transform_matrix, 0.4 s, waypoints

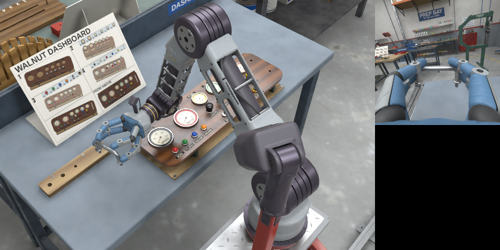R 719 202 206, -8 100 2, 99 9 -14, 42, tips 18 -29 147, 18 29 146, -18 56 147, -18 -55 147. Base. Camera 0 626 1184, 46 -48 -74, -72 -69 0
matrix: 0.138 0.987 -0.083 0.719 -0.012 0.085 0.996 0.202 0.990 -0.136 0.024 0.206; gripper: 0.042; thumb: 0.018 -0.029 0.147; index: 0.018 0.029 0.146; middle: -0.018 0.056 0.147; ring: -0.018 -0.055 0.147
base: 0.000 0.000 0.000

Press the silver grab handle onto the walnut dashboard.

matrix: 0.015 1.000 0.005 0.705 -0.067 -0.004 0.998 0.193 0.998 -0.015 0.067 0.207; thumb: 0.018 -0.028 0.146; middle: -0.018 0.038 0.147; ring: -0.018 -0.038 0.147
